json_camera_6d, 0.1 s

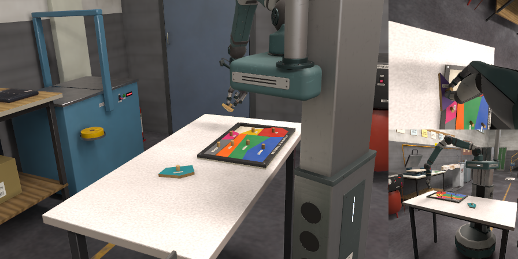R 163 -114 1712, -49 87 -5, 77 46 45, 2, tips 15 35 124, 16 59 126, 6 44 68. Base. Camera 1369, -5 -95 -32
{"arm": {"position": [0.163, -0.114, 1.712], "rotation": [-0.415, -0.182, 0.891, 0.766, 0.459, 0.451], "gripper": 0.002, "thumb": [0.015, 0.035, 0.124], "index": [0.016, 0.059, 0.126], "middle": [0.006, 0.044, 0.068]}, "base": [0.000, 0.000, 0.000]}

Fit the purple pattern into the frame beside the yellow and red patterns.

{"arm": {"position": [0.181, -0.111, 1.708], "rotation": [-0.155, -0.106, 0.982, 0.838, 0.513, 0.187], "gripper": 0.001, "thumb": [0.015, 0.039, 0.123], "index": [0.016, 0.053, 0.124], "middle": [0.006, 0.044, 0.067]}, "base": [0.000, 0.000, 0.000]}
